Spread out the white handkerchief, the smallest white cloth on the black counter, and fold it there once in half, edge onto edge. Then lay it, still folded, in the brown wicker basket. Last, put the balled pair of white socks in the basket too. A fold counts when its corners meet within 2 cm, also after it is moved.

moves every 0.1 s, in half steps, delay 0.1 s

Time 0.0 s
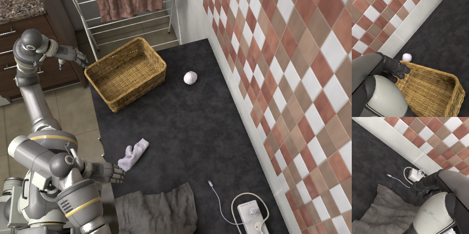C565 R438785331500600500600500510081t513490603i518589604m503590605r489590602l476588586e447765260 L393792445500600500401500489081t513510603i518411604m503410605r489410602l476412586e335817446

hold
R507504503t500503501i500497501m500496500r500496500l500497501 L509506499t500497501i500503501m500504500r500504500l500503501e493498497
R517510508500496500500t500507501i500493501m500493500r500493500l500495503 L521514496500504500500t500493501i500507501m500507500r500507500l500505503e483494492
R533518515500494500500t500510501i500490501m500490500r500490500l500493504 L538526493500506500500t500490501i500510501m500510500r500510500l500507504e486496492
R550524521500492500500t500511500i500489500m500489500r500490500l500494503 L558538491500508500500t500489500i500511500m500511500r500511500l500506503e500504500
R564532529500490500500t500511500i500490500m500489500r500489500l501494503 L575548489500510500500t500489500i500510500m500511500r500511500l500506503e513504506
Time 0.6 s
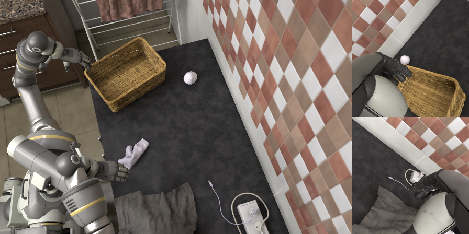C565 R443788334500600500599500513070t513498605i518580606m503581605r490581602l476582589e448767260 L399796444500600500400500492070t513502605i518420606m503419605r490419602l476418589e332816445

R569536533500488500500t500511500i500490500m500489500r500489500l501493502 L583554486500512500500t500489500i500510500m500511500r500511500l500507502e524510513
R569538535500486500500t500511500i500489500m500489500r500489500l500491502 L585556485500514500500t500489500i500511500m500511500r500511500l500509502
R563542538502484499500t500511500i500489500m500489500r500489500l500490501 L583556486500514500500t500489500i500511500m500511500r500511500l500510501
R557550543502480499500t500511500i500489500m500489500r500489500l499491499 L583558487500512500500t500495500i500502500m500501500r500505500l500508500
R548558548500476500500t500509500i500495500m500495500r500495500 L585560485501512497500t501480496i500509498m500505499r500505500l500508500
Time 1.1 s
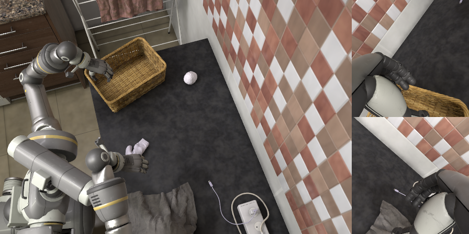C565 R461798343500600500597500526037t513514605i518563606m503564605r490564602l477568593e456777263 L421811440499600500400499504037t513486605i518436606m503436605r490436602l477431592e339818448

R535564556500472500500t500503500i500495500m500495500r500495500l500495499 L579560487501512497500t500501500i500503500m500502500r500502500l500500499
R519570561502468499500t500503500l500498500 L571558489500512500500t499500500i500504500m500505500r500503500l500502500
R503574562502464499500t501507498i500494499m500497499l500496500 L562552490500510500500t500496500i500503500m500502500l500503500
R493574561500464500500t500501500i500499500m500499500l500498500 L553546491500508500500t502477493i500511497m500505498
R480570559500464500500l500498500 L544542492499506498500t500498500i500501500m500501500
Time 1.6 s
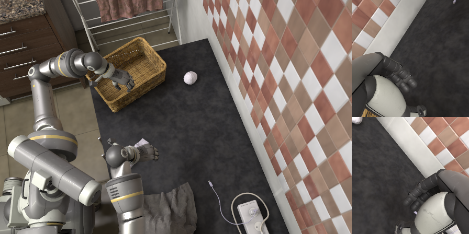C565 R467817359500600500585500553020t513523604i518555605m503557605r490558602l477560592e462791269 L440826437499600500401499515024t513477604i518442605m503439605r490439602l477437592e348816451

R474568558500466500500 L536540494499506498500t500508502i500496501
R472568557500466500500t500499500 L534536493502506499500
R472570557502464499500 L534536494502506499500
R472570557502464499500 L535536495500506500500
R472570557501464502500 L535536495500506500500
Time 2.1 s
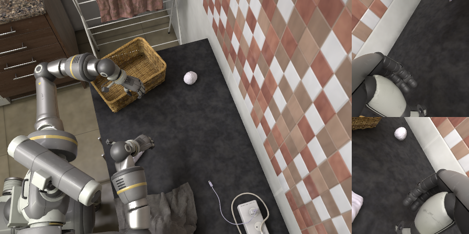C565 R460835375500600500563500578023t513521604i518557606m503557605r490558602l477559592e465803279 L450836435500600500402500521028t513480605i518441605m503440605r490440602l477438592e354816453

R472568557501464502500 L534536494500506500500
R472568557500466500500 L534536493500506500500
R472564554500468500500 L532534495500506500500
R476560550500470500500 L528532497500506500500
R481546538502476499500 L523524495
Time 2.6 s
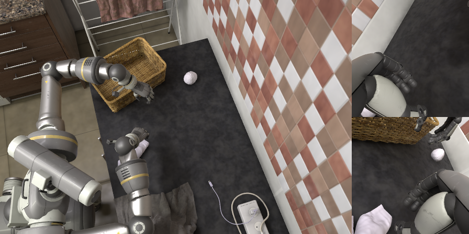C565 R453852388500600500538500593023t513521604i518557606m503557605r490558602l477559592e465815290 L459845434500600500403500526028t513481605i518440605m503440605r490440602l477438592e362816454

R488532526502484499500 L517516497499502498500
R492518514500490500500 L508510498
L503504501
hold
hold
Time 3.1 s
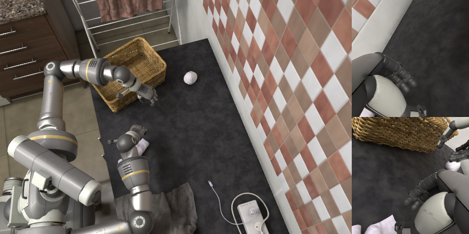C565 R450860395500600500524500597023t513521604i518557606m503557605r490558602l477559592e463820295 L462849433500600500404500528028t513481605i518440605m503440605r490440602l477438592e365816455

R500502500i500499500r500499500
R501512502r500498500l500498500
R504524502500502500500t500507499i500495499m500498499
R507542503500504500500t500501500i500499500m500498500
R508556505500504500500t500503500i500498500m500499500
R507560503500504500500t501510497i500495498m500497499
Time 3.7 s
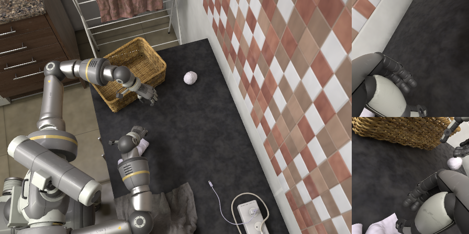C565 R451865395500600500526500597017t513525604i518553605m503556605r490556602l477558592e463823296 L462849433500600500404500528028t513481605i518440605m503440605r490440602l477438592e365816455

R507554503t500499500i500501500m500499500
R504542502
R502532499t499494502
R500524500
R502520499
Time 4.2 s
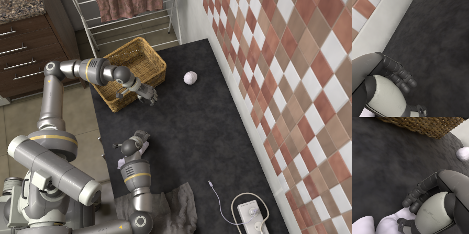C565 R452878396500600500528500596018t513524604i518554605m503555605r490556602l477557592e462830296 L462849433500600500404500528028t513481605i518440605m503440605r490440602l477438592e365816455

R500512500
hold
L503502501
hold
Rt501503500i500498500m500499500r500498500l500498500
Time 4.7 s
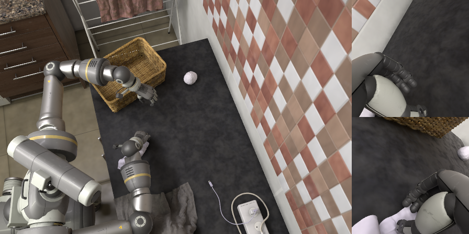C565 R452879396500600500528500596019t512523605i518555605m503555605r490556602l477557592e462831296 L462849433500600500404500528028t513481605i518440605m503440605r490440602l477438592e365816455

Rt501506500i500495500m500495500r500495500l500495500
Rr500495500l500495500
Rt501507500i500494500m500495500r500495500l500495500
Rt501507499i500495500m500495500r500495500l500495500
Rt501508499i500494500m500495500r500495500l500495500
Rt501509499i500494500m500495500r500494500l501495500
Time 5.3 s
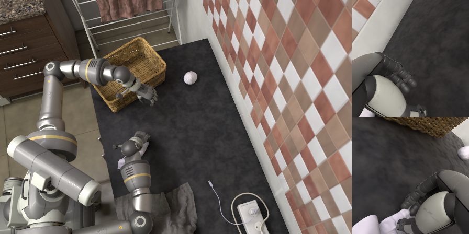C565 R452879396500600500528500596011t512525605i518548606m503548605r490549602l476551592e462831296 L462849433500600500404500528028t513481605i518440605m503440605r490440602l477438592e365816455

Ri500494499m500495500r500494500l501495500
Rt501508499i500494498m500495500r500494500l500495500
Rt501508499i500495498m500495500r500494500l500495500
Rt501508499m500495500l500495500
Rt501508499
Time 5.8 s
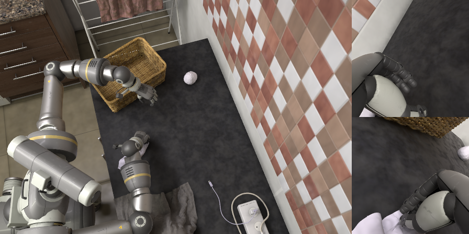C565 R452879396500600500528500596000t512531605i518540604m503541605r489540603l476543592e462831296 L462849433500600500404500528028t513481605i518440605m503440605r490440602l477438592e365816455

Rt501509499
Rt501509498i499500500m500498499
Rt502515495i499496499m500497498
Rt503523491i499491496m501495497
Rt503523491i499489495m501495497
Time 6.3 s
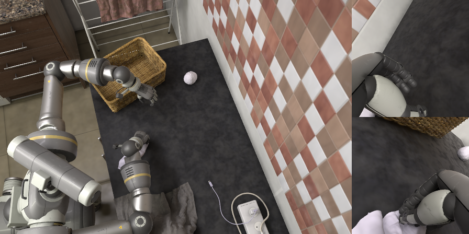C565 R452879396500600500528500596000t512535606i518542605m503538605r489538603l477539592e462831296 L462849433500600500404500528028t513481605i518440605m503440605r490440602l477438592e365816455

hold
hold
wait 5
R502508499
R502496499
R501478497500502500500
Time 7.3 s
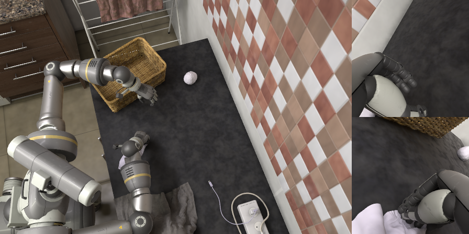C565 R452879396500600500528500596000t512539605i519542605m504537605r489538603l477539592e462831296 L462849433500600500404500528028t513481605i518440605m503440605r490440602l477438592e365816455

R500454493500504500500
R501438486500506500500t502517492
R504430476500510500500
R506426468500514500500
R509426461500516500500t500497500i498499500m500504500r500504500l500504500
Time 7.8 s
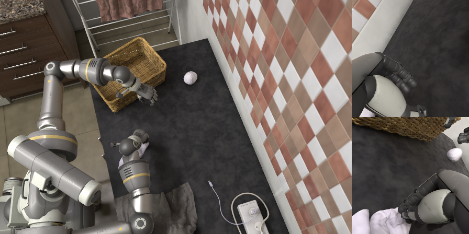C565 R453867393500600500532500595000t512540604i519542605m504537605r489538603l477539592e464824293 L462849433500600500404500528028t513481605i518440605m503440605r490440602l477438592e365816455

R511428456500516500500
R515432451500516500500t500498500
R520438448498514501500t500504498i499495498m500502500
R520442445498514501500t500502500i499496499m500502501
R522442444501514502500t500502500
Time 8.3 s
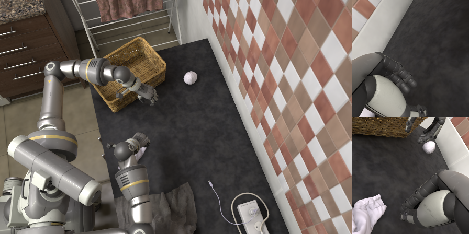C565 R456848380500600500546500589000t512538604i518544606m504539604r489542603l477543592e466813283 L462849433500600500404500528028t513481605i518440605m503440605r490440602l477438592e365816455

R523442441500512500500t500502499i500496499
R523444441500512500500t500501499i500497499m499502501
R522446444500512500500t500500499
R521450450498512501500
R516462462498510501500
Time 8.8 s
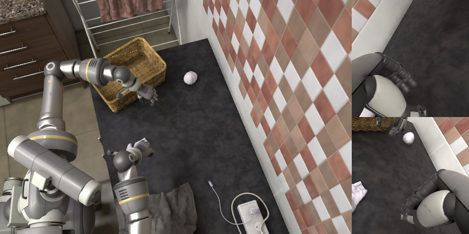C565 R462832365500600501556499583000t512537604i518543606m503540604r489542603l477543592e465805269 L462849433500600500404500528028t513481605i518440605m503440605r490440602l477438592e365816455

R510476475500506500500t500502499
R506488487t501503499
Rm501500500
Rt501504499
Rm500499500
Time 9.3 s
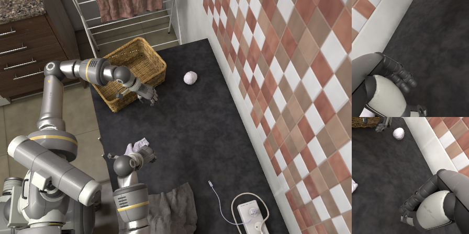C565 R465826359500600500560500580000t511536604i518542605m503542605r489542603l477543592e464802264 L463849433500600500404500528028t513481605i518440605m503440605r490440602l477438592e365816455

hold
Rt501503499i500499500
Rt501502499i501500500
hold
Rt501503498i500499499
Rt500504498i499498499
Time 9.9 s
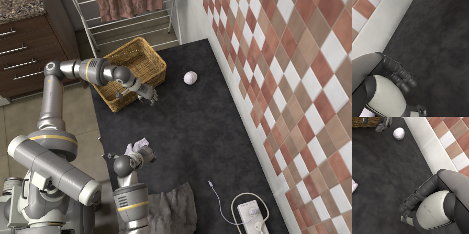C565 R465826359500600500560500580000t512536604i519543606m503541605r489542603l477543592e464802264 L463849433500600500404500528028t513481605i518440605m503440605r490440602l477438592e365816455

R499506506500502500500t500502499i500499500m500501500r500502500l500502500
R495518515t500493501i501507501m500508500r500508500l499506500
R490532530500502500500t500483501i500515501m499517501r500518501l500516500
R487546543500504500500t500481501i500516500m500516500r500514500l500516500
R482558555500506500500i499514499m501512499r500508499l501512500
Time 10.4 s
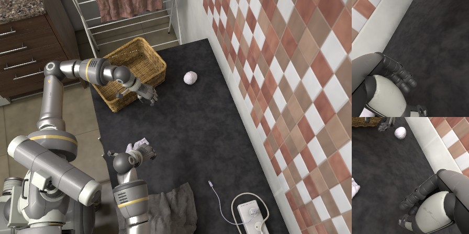C565 R463831363500600500561500579013t512527604i519551607m502552606r489553603l476554592e465803267 L462849433500600500404500528028t513481605i518440605m503440605r490440602l477438592e365816455

R480566564500506500500t500494500i499507499r500505499l501506500
R480572566500506500500i499502499m501503500
R478572567500506500500t501500500
R478572567500506500500
R477572566500506500500
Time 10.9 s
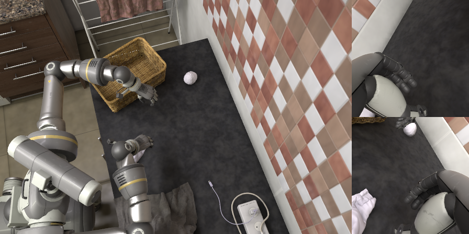C565 R458849381500600500566501575031t512517604i518561606m504561605r489561602l477562592e465810285 L463849433500600500404500528028t513481605i518440605m503440605r490440602l477438592e365816455

R480574559502506499500
R483574548502504499500
R487572536500504500500
R491568524500504500500e488554526
R494560513e489562513
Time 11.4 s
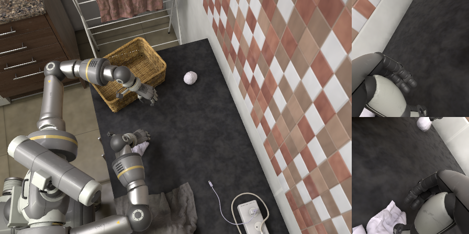C565 R453869394500600500569500572031t513518604i518561606m504561605r489561602l477562592e462821300 L462849433500600500404500528028t513481605i518440605m503440605r490440602l477438592e365816455

R496546505e493546504
R499532503e496528500
R498526501e496526500
R500518500e496522498
R502508499
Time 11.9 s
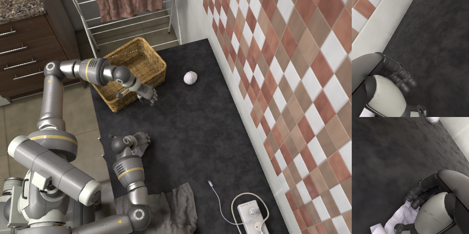C565 R452879395500600500570500572031t513518604i518561606m504561605r489561602l477562592e460832302 L462849433500600500404500528028t513481605i518440605m503440605r490440602l477438592e365816455

hold
Rt500501500
hold
Rt500504500i500496500m500497500r500496500l500498500
Rt500505500i500495500m500495500r500495500l500497500
Ri500495500r500495500
Rt500505500i500495500m500495500r500495500l500496500
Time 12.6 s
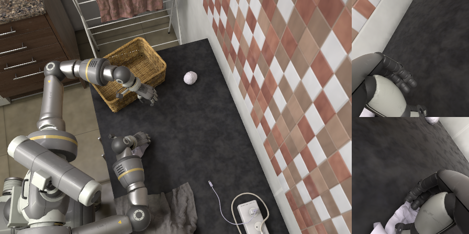C565 R452879396500600500570500572027t513519604i518558605m504558605r489558602l477561592e460833302 L462849433500600500404500528028t513481605i518440605m503440605r490440602l477438592e365816455

Rt500505500i500495500m500495500r500495500l500496500
Rt500505500i500495500m500495500r500495500l500495500
Rt500506500i500495500m500495500r500495500l500494500
Rt500506500i500495500m500495500r500495500l500494500
Rt500507499i500495500m500495500r500495500l500494499
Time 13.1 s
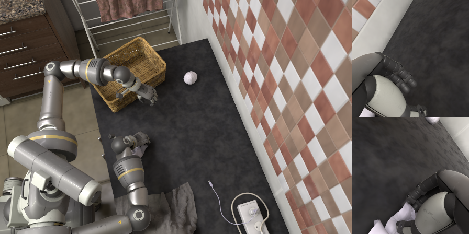C565 R452879395500600500570500572016t512522605i518551605m504551605r489551602l477554592e460833302 L462849433500600500404500528028t513481605i518440605m503440605r490440602l477438592e365816455

Rt500508499i500494500m500495500r500494500l500494499
Rt500509499i500494500m500495500r500494500l500494500
Ri500494499m500495500r500494500
Rt500506500i500494499m500495500r500494500l500495500
Rt500506500m500495500l500494500
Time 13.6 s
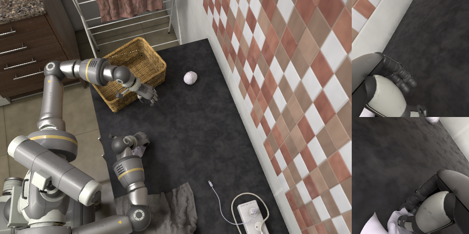C565 R452879396500600500570500572000t512530605i518542606m504543605r489542603l476545592e460833302 L462849433500600500404500528028t513481605i518440605m503440605r490440602l477438592e365816455

Rt500506500
Rt501506498i499496498m500499499
Rt502514495i499492497m500496498
Rt502521492i498489495m500494497
Rt503524491i498488495m500493497
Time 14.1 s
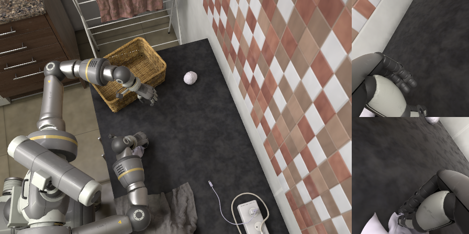C565 R452879396500600500570500572000t512531605i519540605m503540605r489538603l476540592e460833302 L462849433500600500404500528028t513481605i518440605m503440605r490440602l477438592e365816455

Rt503523491i497489495m501494497
hold
R502508499
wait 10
R502500499
R502486499
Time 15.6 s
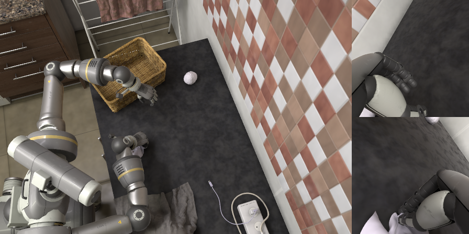C565 R452879395500600500570500572000t512532605i518540605m504539606r489538603l476540592e460833302 L462849433500600500404500528028t513481605i518440605m503440605r490440602l477438592e365816455

R501466497
R500448496
R502448492
R501458490
R500472493
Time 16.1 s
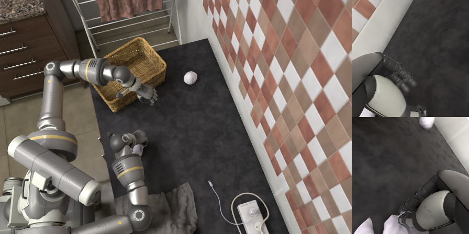C565 R452870394500600500570500572000t512532605i518540605m504540606r489538603l476540592e461828301 L462849433500600500404500528028t513481605i518440605m503440605r490440602l477438592e365816455

R501488497
hold
hold
hold
R502486492
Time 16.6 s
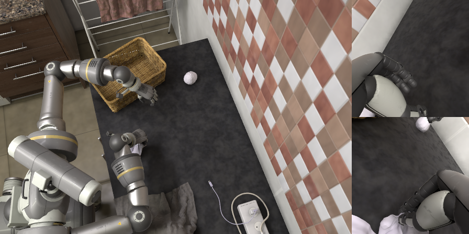C565 R453866393500600500570500572000t512532605i518540605m504540606r489538603l476540592e462826301 L463849433500600500404500528028t513481605i518440605m503440605r490440602l477438592e365816455

R505470481500502500500
R507450470500504500500e512452474
R509436461500504500500e511432465
R512428455500504500500e511416456
R516430450e507428451
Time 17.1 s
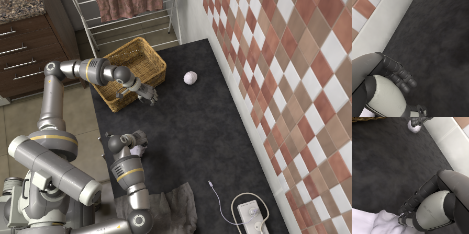C565 R454856388500600500571500570000t512532605i518541605m504540606r489538603l476540592e464817295 L463849433500600500404500528028t513481605i518440605m503440605r490440602l477438592e365816455

R519434446498504501500
R521436443
R522438440500504500500
R525442438500504500500
R525446438500504500500
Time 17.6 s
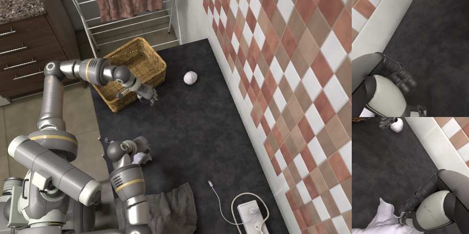C565 R459838373500600500574500568000t512532605i518541605m504540606r489538603l476540592e465803280 L462849433500600500404500528028t513481605i518440605m503440605r490440602l477438592e365816455

R523448441500504500500
R516460457
R511472472498502501500
R506488487
R504496495
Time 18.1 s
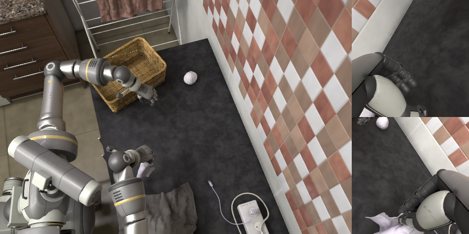C565 R464826359500600500575500566000t512532605i518541605m504540606r489538603l476540592e464798267 L462849433500600500404500528028t513481605i518440605m503440605r490440602l477438592e365816455

hold
hold
hold
hold
hold
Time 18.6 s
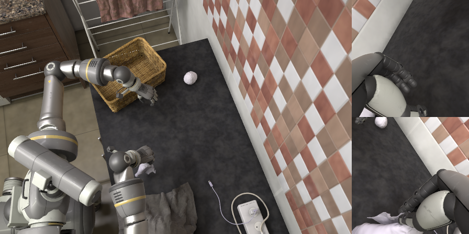C565 R465826359500600500576500565000t512532605i518541605m504540606r489538603l476540592e464798267 L463849433500600500404500528028t513481605i518440605m503440605r490440602l477438592e365816455

hold
hold
hold
hold
hold
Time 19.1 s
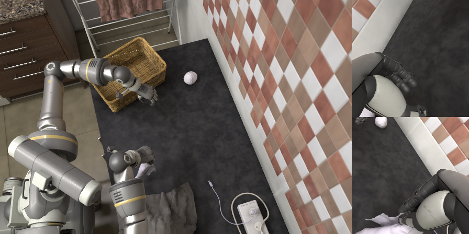C565 R465826359500600500576500565000t512532605i518541605m504540606r489538603l476540592e464798267 L463849433500600500404500528028t513481605i518440605m503440605r490440602l477438592e365816455

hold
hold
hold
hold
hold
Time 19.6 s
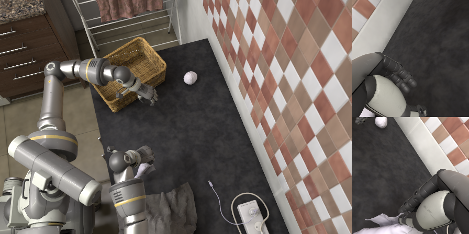C565 R465826359500600500576500565000t512532605i518541605m504540606r489538603l476540592e464798267 L463849433500600500404500528028t513481605i518440605m503440605r490440602l477438592e365816455

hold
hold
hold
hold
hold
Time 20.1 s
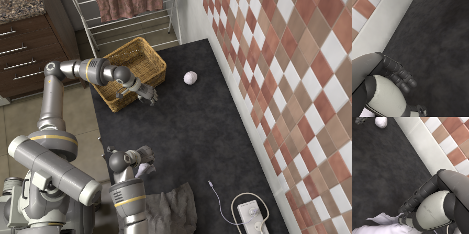C565 R465826359500600500576500565000t512532605i518541605m504540606r489538603l476540592e464798267 L463849433500600500404500528028t513481605i518440605m503440605r490440602l477438592e365816455

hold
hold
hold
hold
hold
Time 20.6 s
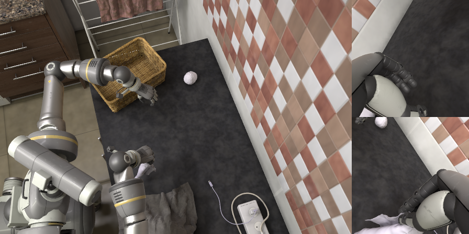C565 R465826359500600500576500565000t512532605i518541605m504540606r489538603l476540592e464798267 L463849433500600500404500528028t513481605i518440605m503440605r490440602l477438592e365816455

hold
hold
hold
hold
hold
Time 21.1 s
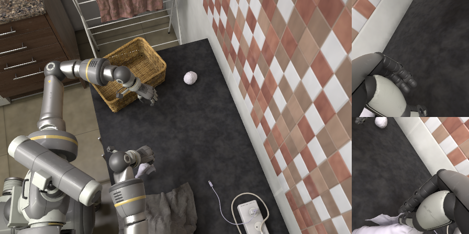C565 R465826359500600500576500565000t512532605i518541605m504540606r489538603l476540592e464798267 L463849433500600500404500528028t513481605i518440605m503440605r490440602l477438592e365816455

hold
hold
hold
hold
R500500500504498502500
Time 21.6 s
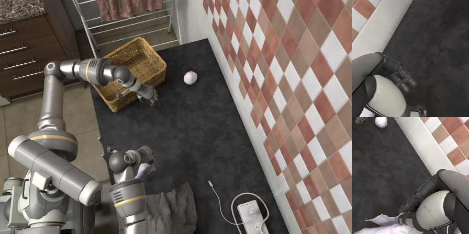C565 R465826359500600500576500565000t512532605i518541605m504540606r489538603l476540592e464798267 L463849433500600500404500528028t513481605i518440605m503440605r490440602l477438592e365816455

R502500499507496507500
R502500496511494514500
R503500498516492518500
R503500498518490522500
R503502498519488523500
